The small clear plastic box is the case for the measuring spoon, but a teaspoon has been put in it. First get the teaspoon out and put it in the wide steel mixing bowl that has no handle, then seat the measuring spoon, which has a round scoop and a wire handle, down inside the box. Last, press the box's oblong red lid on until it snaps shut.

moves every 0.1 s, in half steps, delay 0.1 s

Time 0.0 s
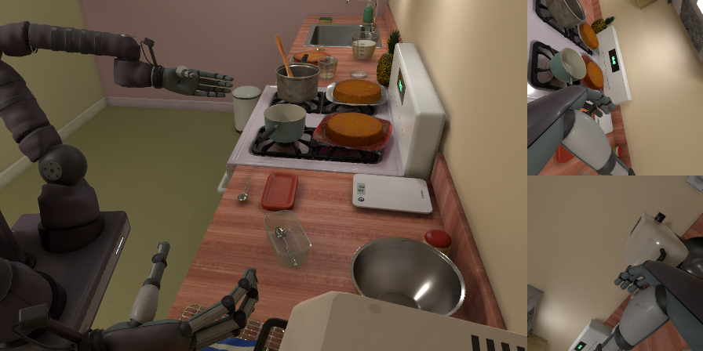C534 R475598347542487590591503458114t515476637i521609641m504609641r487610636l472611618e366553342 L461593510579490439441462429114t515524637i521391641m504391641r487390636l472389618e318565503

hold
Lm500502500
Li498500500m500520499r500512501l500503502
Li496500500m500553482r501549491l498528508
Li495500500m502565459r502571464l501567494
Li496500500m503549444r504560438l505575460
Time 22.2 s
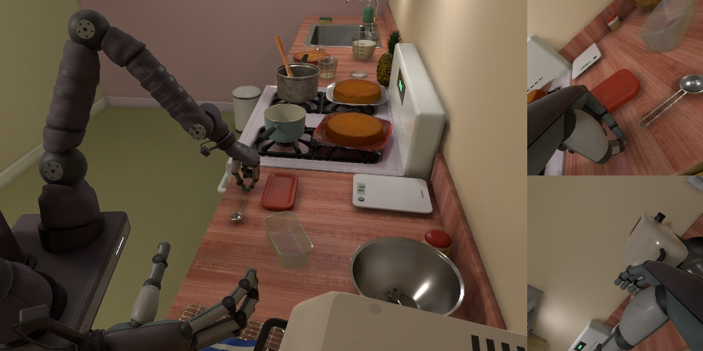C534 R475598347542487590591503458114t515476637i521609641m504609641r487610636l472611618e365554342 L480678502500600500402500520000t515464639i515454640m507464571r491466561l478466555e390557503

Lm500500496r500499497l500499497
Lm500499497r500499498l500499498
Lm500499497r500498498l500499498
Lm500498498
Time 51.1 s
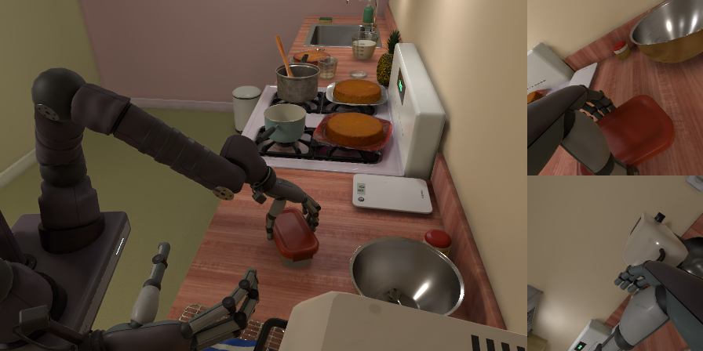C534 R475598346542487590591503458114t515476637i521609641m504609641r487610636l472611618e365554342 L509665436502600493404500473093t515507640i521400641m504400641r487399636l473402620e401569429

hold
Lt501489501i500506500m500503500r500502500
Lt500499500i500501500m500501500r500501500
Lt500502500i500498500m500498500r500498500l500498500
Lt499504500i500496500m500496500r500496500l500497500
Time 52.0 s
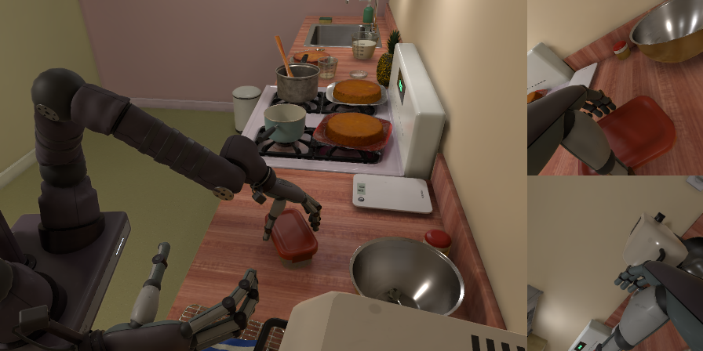C534 R475598346542487590591503458114t515476637i521609641m504609641r487610636l472611618e365554342 L509665436502600493404500473114t515522638i521391641m504391641r487390636l472391619e400569429

Ll500498499
hold
hold
hold
Lt500501500
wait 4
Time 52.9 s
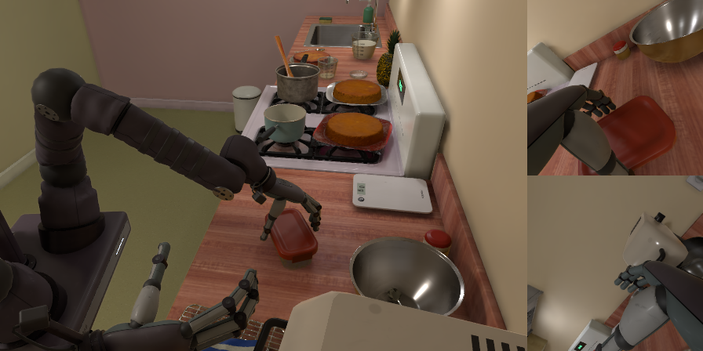C534 R475598346542487590591503458114t515476637i521609641m504609641r487610636l472611618e365554342 L509665436502600493404500473114t515525637i521391641m504391641r487389636l472389618e401569429

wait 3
L498492501
L498478501
L497456503
L497430505500500498500
L491410512504502493500
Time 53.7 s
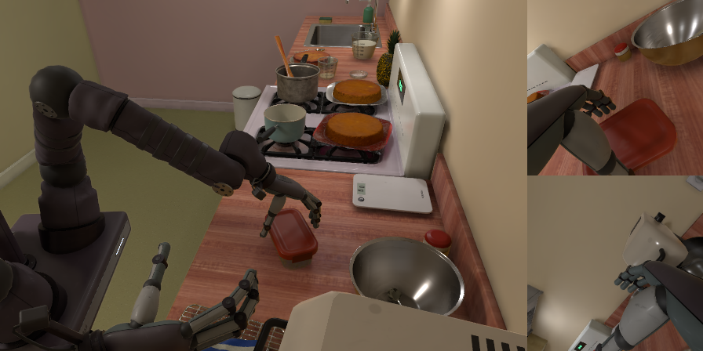C534 R475598346542487590591503458114t515476637i521609641m504609641r487610636l472611618e365554342 L509660436502600493404500473114t515525637i521391641m504391641r487389636l472389618e399567430

L482394522509506482500
L473396532515508475500
L470408538516510471500
L472430536515510473500
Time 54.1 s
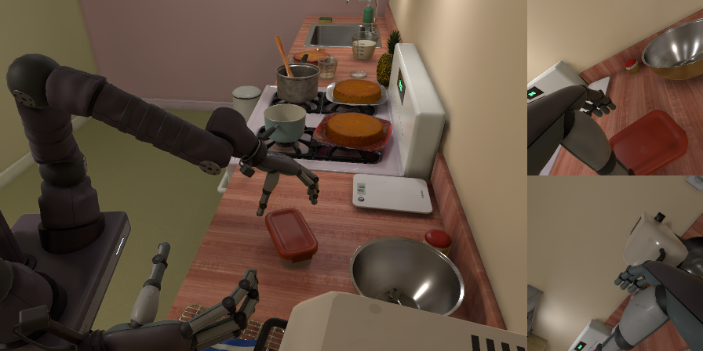C534 R475598346542487590591503458114t515476637i521609641m504609641r487610636l472611618e365554342 L507643441514599499404513477114t515525637i521391641m504391641r487389636l472389618e387562430

L478450530512508478500
L482468520510504486500
L489482512
L494492507
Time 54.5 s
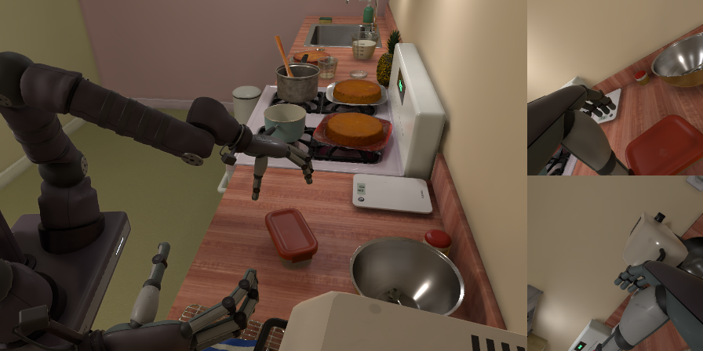C534 R475598346542487590591503458114t515476637i521609641m504609641r487610636l472611618e365554342 L504637444523597504405524481114t515525637i521391641m504391641r487389636l472389618e380561429

hold
hold
hold
hold
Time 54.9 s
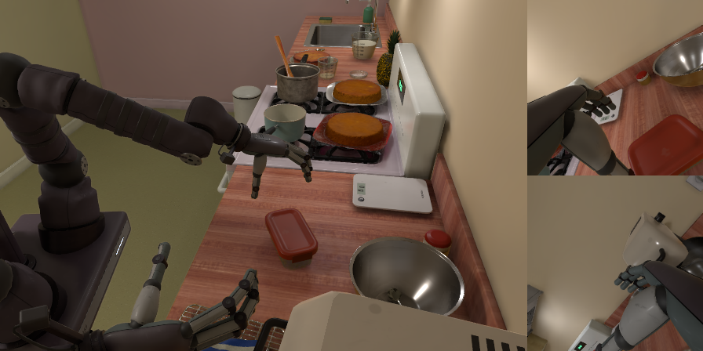C534 R475598346542487590591503458114t515476637i521609641m504609641r487610636l472611618e365554342 L504637445524597505405524481114t515525637i521391641m504391641r487389636l472389618e379561428

hold
hold
hold
hold
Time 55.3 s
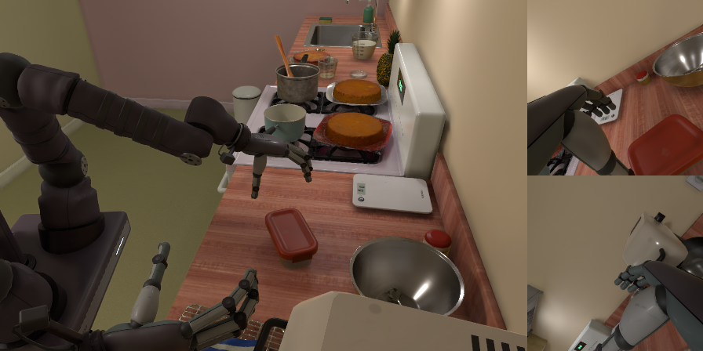C534 R475598346542487590591503458114t515476637i521609641m504609641r487610636l472611618e365554342 L504637445524597505405524481114t515525637i521391641m504391641r487389636l472389618e379561428

done
